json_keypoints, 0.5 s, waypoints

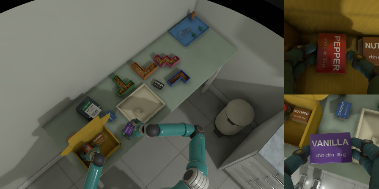R 495 -224 151, 54 19 -82, 33 -94 0, 67, tips 0 -44 145, 12 40 146, -12 40 146. L 591 34 31, 53 0 -85, 1 -100 0, 54, tips 0 36 146, 12 -35 147, -12 -35 147. Base. Camera 162 94 1714, 26 -31 -91, -68 -73 5
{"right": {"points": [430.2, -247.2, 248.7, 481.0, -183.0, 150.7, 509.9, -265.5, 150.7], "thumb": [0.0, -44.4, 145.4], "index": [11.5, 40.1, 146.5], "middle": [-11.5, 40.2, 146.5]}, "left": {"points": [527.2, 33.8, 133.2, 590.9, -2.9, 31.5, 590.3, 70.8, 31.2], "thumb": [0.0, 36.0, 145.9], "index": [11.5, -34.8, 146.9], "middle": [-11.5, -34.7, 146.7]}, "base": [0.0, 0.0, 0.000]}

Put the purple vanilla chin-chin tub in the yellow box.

{"right": {"points": [433.0, -237.1, 247.4, 486.8, -181.0, 149.0, 509.7, -249.8, 149.0], "thumb": [0.0, -34.8, 144.6], "index": [11.5, 32.5, 145.7], "middle": [-11.5, 32.6, 145.7]}, "left": {"points": [526.2, 34.2, 139.9, 589.9, -5.1, 38.2, 589.3, 73.7, 37.8], "thumb": [0.0, 37.9, 146.0], "index": [11.5, -36.9, 146.9], "middle": [-11.5, -36.8, 146.8]}, "base": [0.1, 0.0, 0.000]}
